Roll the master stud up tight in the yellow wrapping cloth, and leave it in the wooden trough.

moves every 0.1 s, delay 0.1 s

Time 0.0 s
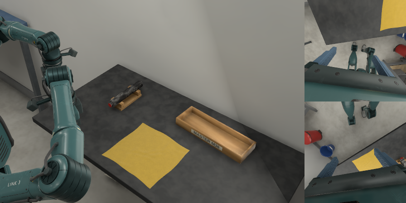C540 R440685429501600500452500588110e456642357 L412701503500600500548500412110e352658547

hold
B501499501
B503496503
B506492505
B509488508
B512484510
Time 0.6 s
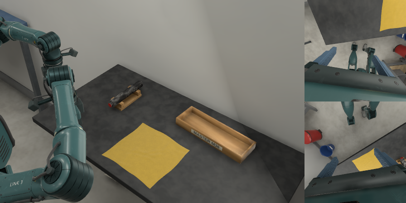C540 R441685429501600500452500587110e458642357 L413701502500600500549500413110e353658546

B514481513
B517477515
B520474518
B522472519
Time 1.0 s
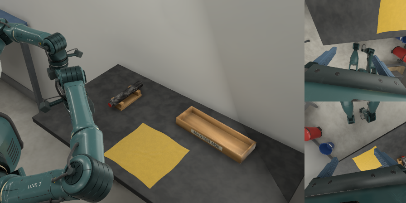C540 R452685428501600500448500585110e474642357 L420701500500600500553500415110e359658540

B523470521
B525467522
B527465524
B528464525
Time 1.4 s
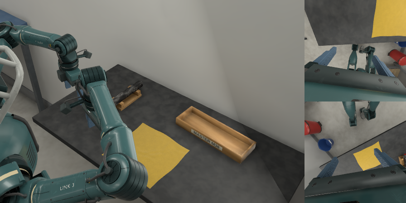C540 R467685428501600500442500582110e494642358 L431701498500600500558500419110e367658534

B529463526
B529462526
B530462526
B530462526
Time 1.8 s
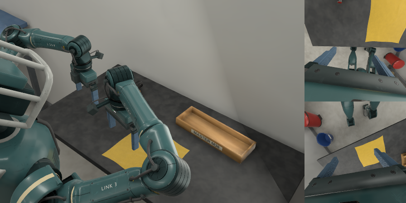C540 R484685429501600500436500577110e517642362 L443701496500600500564500423110e377658526

B529462525
B528463524
B527465524
B525467523
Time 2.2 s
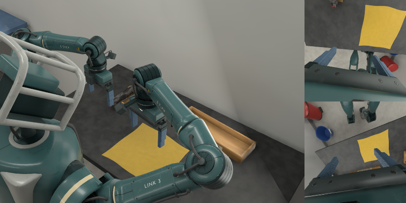C540 R502685431501600500431500572110e540642366 L456701495500600500570500428110e388658520

B524469521
B522471519
B520474518
B518477516
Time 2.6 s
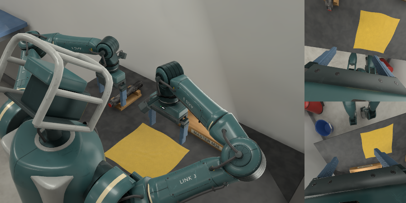C540 R517685434500600500426500568110e557642371 L467701494500600500574500433110e396658516

B515480514
B512484511
B509488508
B507491506
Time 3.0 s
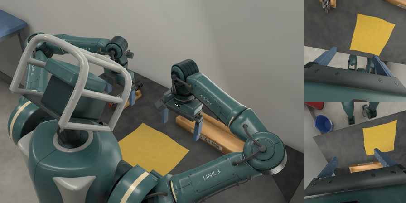C540 R525685436500600500424500565110e567642375 L473701495500600500577500436110e401658514

B504495504
hold
hold
hold
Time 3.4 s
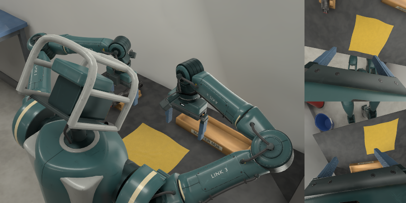C540 R527685437500600500423500564110e568642376 L474701495500600500577500437110e402658514

hold
hold
hold
L500500498499500500500
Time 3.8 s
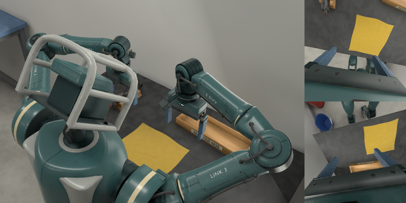C540 R527685437501600500423500564110e568642376 L474701495500600500577500436110e402658514

L501501496497501500500
L502502493494501499500
L503503489492502499500
L504503485490502499500
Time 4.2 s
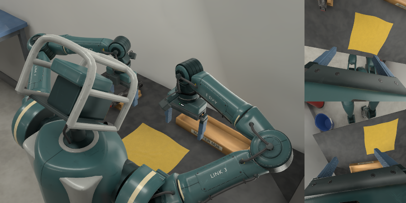C540 R527685437501600500423500564110e568642376 L475701493501600494577496436110e402659514

L505503482487502498500e500504501
L506502480484502497500e499504501
L507499478482502497500e500506502
L508497475480502496500e501508502
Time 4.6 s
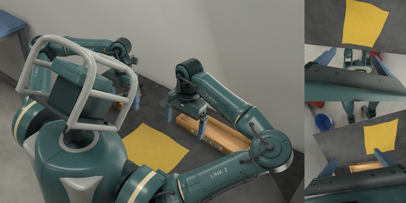C540 R527685437501600500423500564110e568642376 L477702485503596474574480436110e402661515

L510495473478501495500e501510502
L512491473476500494500e499513503
L513486474474499494500e499513503
L515481476473497493500e500511502
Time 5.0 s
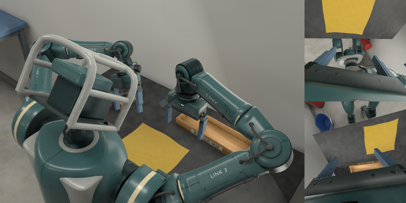C540 R527685437501600500423500564110e568642376 L482699473510582443570454446110e403666516

L518477479471495492500e499513502
L521472483470494491500e499514502
L524468490469491491500e499516502
L526466499468488491500e499518502
